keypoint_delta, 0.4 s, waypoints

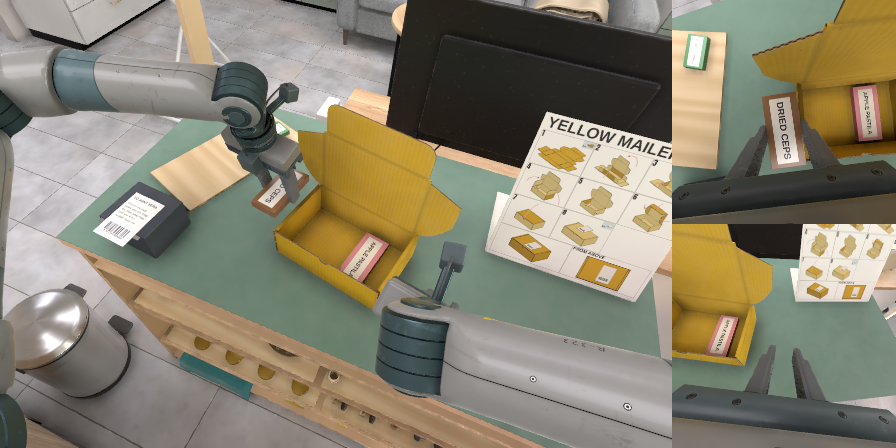R 180 536 260, 36 77 53, 83 0 -56, 30. L -90 574 525, 12 97 21, 85 1 -52, 56. Base. Camera 1490, 3 79 61, 100 -4 0

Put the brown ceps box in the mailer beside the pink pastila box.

R501500500 L595509443493499501512500496 B500500500
